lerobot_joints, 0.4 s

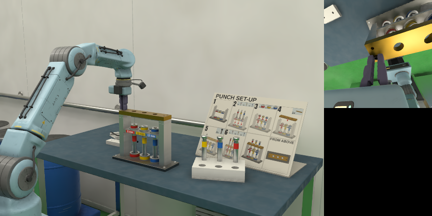R joints -12 37 -4 63 -27 97 165, 649 101 226, 0 0 -100, -11 -99 0, 8. Torso joints 377. Base. Camera -463 -901 497, 80 58 -18, 59 -81 0
{"j1.pos": -12.0, "j2.pos": 36.6, "j3.pos": -4.3, "j4.pos": 62.7, "j5.pos": -27.1, "j6.pos": 97.1, "j7.pos": 164.9, "grip.pos": 12, "t1.pos": 377.4, "forward.pos": 0.0, "left.pos": 0.0, "turn_left.pos": 0.0}

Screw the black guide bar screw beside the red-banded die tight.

{"j1.pos": -12.0, "j2.pos": 36.6, "j3.pos": -4.4, "j4.pos": 62.8, "j5.pos": -27.1, "j6.pos": 97.0, "j7.pos": 165.0, "grip.pos": 33, "t1.pos": 377.4, "forward.pos": 0.1, "left.pos": 0.0, "turn_left.pos": 0.0}
